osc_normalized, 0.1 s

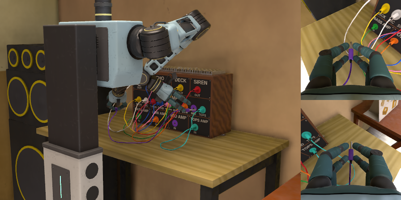R 390 -125 195, 57 -59 -58, -72 -70 0, 7, tips 19 -12 131, 19 11 131, -19 13 132, -19 -13 132. L 370 277 150, 49 63 -60, 78 -62 -2, 6, tips 19 11 131, 19 -11 131, -19 -13 132, -19 13 132. Base. Camera -918 -1090 511, 74 65 -18, 66 -75 0

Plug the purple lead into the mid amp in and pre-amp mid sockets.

[0.089, 0.053, 0.054, -0.003, 0.000, 0.116, 0.88, 0.000, 0.000, 0.000, 0.000, 0.000, 0.000, 0.000, 0.000, 0.000, 0.000, 0.000, 0.000, 0.014, -0.127, 0.023, -0.006, -0.005, -0.111, 0.88, 0.000, 0.000, 0.000, 0.000, 0.000, 0.000, 0.000, 0.000, 0.000, 0.000, -0.006, -0.001, 0.000, 0.000, 0.000]
